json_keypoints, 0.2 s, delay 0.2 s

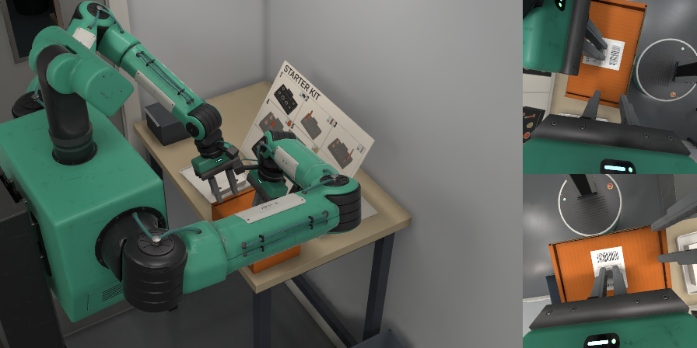R 509 102 79, -30 2 -95, 6 100 0, 12. L 474 191 103, 10 -31 -95, -99 3 -11, 36. Base. Camera -271 -1095 1436, 42 63 -65, 83 -56 0
{"right": {"points": [545.3, 99.0, 193.9, 508.3, 85.8, 79.4, 510.1, 117.5, 79.6]}, "left": {"points": [462.8, 227.5, 217.1, 446.7, 191.5, 100.4, 501.9, 190.1, 106.4]}, "base": [0.0, 0.0, 0.000]}

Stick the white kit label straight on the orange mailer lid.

{"right": {"points": [532.0, 99.3, 204.8, 526.9, 84.4, 84.8, 528.7, 116.1, 85.0]}, "left": {"points": [509.4, 275.7, 182.9, 464.9, 197.5, 92.8, 550.2, 192.7, 95.3]}, "base": [0.1, 0.1, 0.001]}
